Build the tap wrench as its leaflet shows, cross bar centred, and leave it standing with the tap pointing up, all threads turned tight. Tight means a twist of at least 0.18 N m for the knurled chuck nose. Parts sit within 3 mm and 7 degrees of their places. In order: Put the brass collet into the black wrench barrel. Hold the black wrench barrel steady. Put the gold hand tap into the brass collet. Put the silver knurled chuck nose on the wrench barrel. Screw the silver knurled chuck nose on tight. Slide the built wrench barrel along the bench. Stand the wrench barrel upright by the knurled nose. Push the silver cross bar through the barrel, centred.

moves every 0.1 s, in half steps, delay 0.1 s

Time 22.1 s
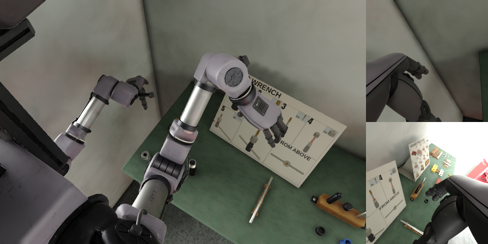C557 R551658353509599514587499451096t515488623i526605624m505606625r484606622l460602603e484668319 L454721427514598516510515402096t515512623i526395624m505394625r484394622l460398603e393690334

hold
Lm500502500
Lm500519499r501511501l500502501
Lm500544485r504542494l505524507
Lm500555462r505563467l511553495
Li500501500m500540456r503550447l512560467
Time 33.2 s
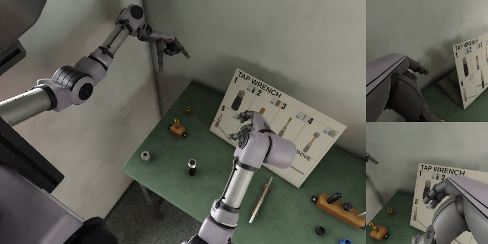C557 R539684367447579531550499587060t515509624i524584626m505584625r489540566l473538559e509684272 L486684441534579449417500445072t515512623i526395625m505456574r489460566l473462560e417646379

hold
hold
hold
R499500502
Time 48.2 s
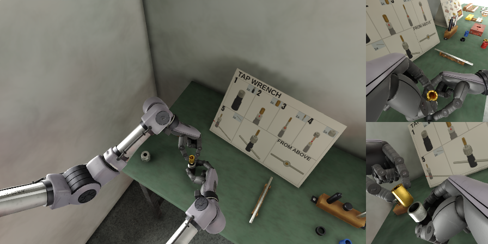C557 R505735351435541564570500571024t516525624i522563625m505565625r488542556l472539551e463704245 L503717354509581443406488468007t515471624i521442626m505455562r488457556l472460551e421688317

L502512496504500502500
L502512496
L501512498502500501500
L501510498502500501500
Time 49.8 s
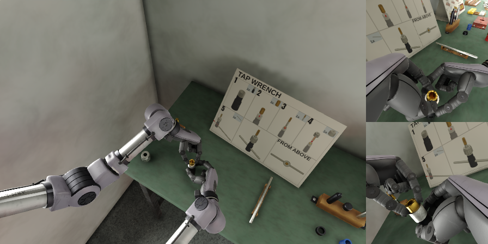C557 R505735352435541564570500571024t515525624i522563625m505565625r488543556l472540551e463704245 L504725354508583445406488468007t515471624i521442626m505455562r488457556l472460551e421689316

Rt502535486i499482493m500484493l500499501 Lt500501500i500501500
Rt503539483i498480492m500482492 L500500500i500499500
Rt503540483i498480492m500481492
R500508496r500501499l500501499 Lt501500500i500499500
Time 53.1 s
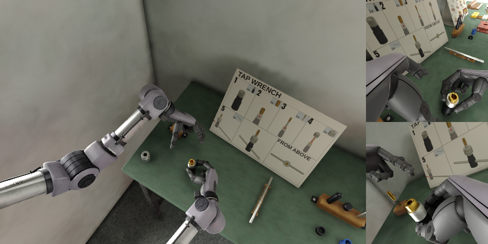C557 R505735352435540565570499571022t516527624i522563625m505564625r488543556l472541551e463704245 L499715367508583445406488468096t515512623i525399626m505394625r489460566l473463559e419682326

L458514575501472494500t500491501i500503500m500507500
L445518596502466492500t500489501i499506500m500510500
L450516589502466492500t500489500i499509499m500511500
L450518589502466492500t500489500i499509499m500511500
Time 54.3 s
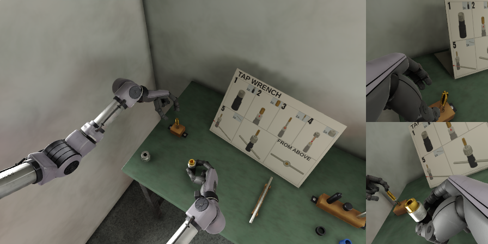C557 R505735352435540565570499571022t516527624i522563625m505564625r488543556l472541551e463704245 L482725406543582462434500425042t515482624i523425625m505425625r489460566l473463559e402687337

Lt500497500i500502500m500502500
L502504496t499500500
L513514487t499496500i500504500m500505500
L524522474t500496500i500505500
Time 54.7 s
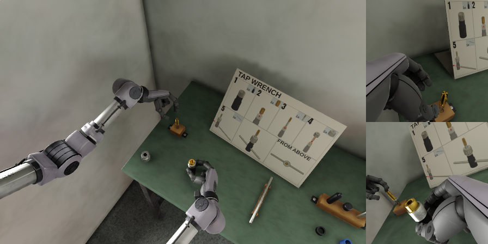C557 R505735352435540565570499571022t516527624i522563625m505564625r488543556l472541551e463704245 L483725406543582462434500425035t515478624i523428625m505428625r489460566l473463559e402687337

L526524471t500496500i500505500m500505500
L521520477t500496500i500505500m500505500
L511512488t500496500i500505500m500505500
L501506494t500496500i500505500m500505500
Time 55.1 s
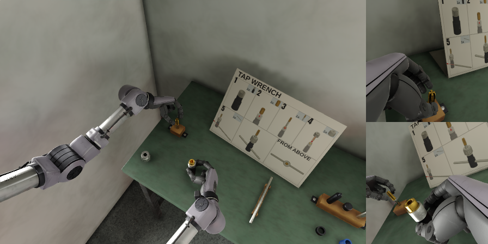C557 R505735352435540565570499571022t516527624i522563625m505564625r488543556l472541551e463704245 L488729401543582462434500425024t515473624i522434625m505434625r489460566l473463559e405688334

Lt500496500i500505500m500505500
Lt500496500i500505500m500505500
Lt500496500i500505500m500505500
Lt500496500i500505500m500505500
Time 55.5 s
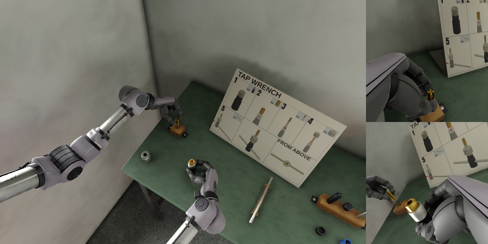C557 R505735352435540565570499571022t516527624i522563625m505564625r488543556l472541551e463704245 L488729401543582462434500425013t515468624i522440625m505440625r489460566l473463559e405688333

Lt500496500i499505500m500505500
Lt500501500i500501500m500505500
Lt500501500m500505500
Lt501494498i500504498m500501499
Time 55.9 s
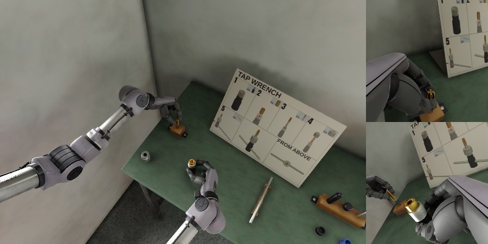C557 R505735352435540565570499571022t516527624i522563625m505564625r488543556l472541551e463704245 L488729401543582462434500425009t515468625i521443626m505446626r489460566l473463559e405688333

Lt501487496i499507498m500502498r500500498l500500498
Lt501486496r500500497
L499500497m500504498l500500497
L499482497i499507498r500500497
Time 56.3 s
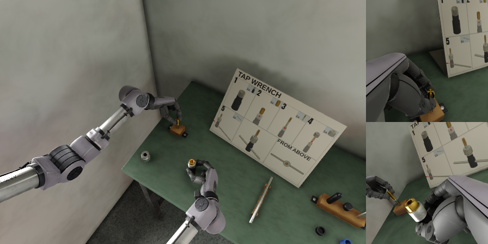C557 R505735352435540565570499571022t516527624i522563625m505564625r488543556l472541551e463704245 L488729401543582462434500425007t514466624i521443626m505445625r489460563l473463557e405688333

L499460497i499508497r500500497l500500498
Rt501539482 L499442497l500500498
L500434491499502502500t502488497i499509497m500505497r500499497l500500498
L511438465502512501500t503486496i499509497m500506497l500499498
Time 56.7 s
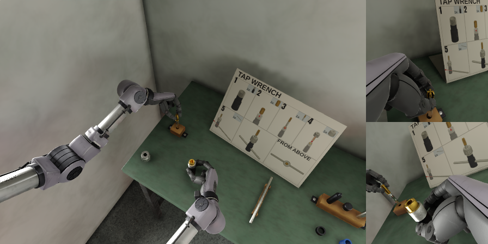C557 R505735352435540565570499571022t516527624i522563625m505564625r488543556l472541551e463704245 L488720401543582462434500425006t514466624i521443626m505445625r489460560l473463555e405688333

L522446435502520501500t503485496r500499497l500499498
L528456413502526501500t503485495r500499498l500499498
L530460405502530501500i499510496r500499498
L531464404503530499500r500499499l500499499
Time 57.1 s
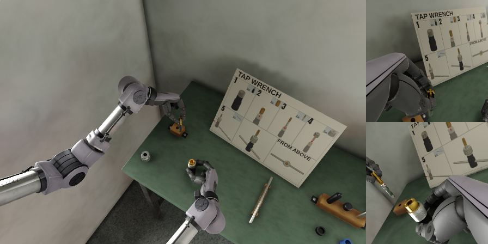C557 R505735352435540565570499571022t516527624i522563625m505564625r488543556l472541551e463704245 L492709387537583458424501436006t515465624i521443626m505445625r488458557l473461552e408690330

L532462402504532500500
L531464404504530502500
L533464404502530501500
L530472410502528501500
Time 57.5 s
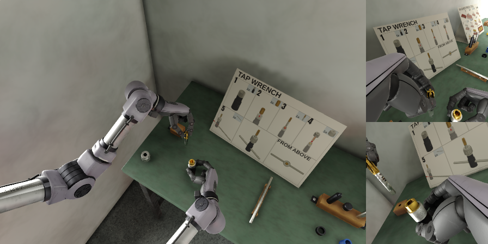C557 R505735352435540565570499571022t516527624i522563625m505564625r488543556l472541551e463704245 L499700366527585454411503454006t515465624i521443626m505445625r488458556l472461552e415691321

L524482425502524501500
L515506452500516500500
L506526479500508500500
L499526493
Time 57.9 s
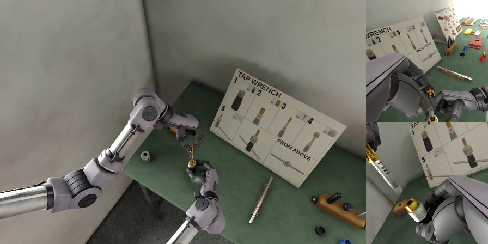C557 R505735352435540565570499571022t516527624i522563625m505564625r488543556l472541551e463704245 L504699353519585452405503467006t515465624i521443626m505445625r488458556l472461552e421690314

Rt504539482
hold
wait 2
L499502497
L498506499
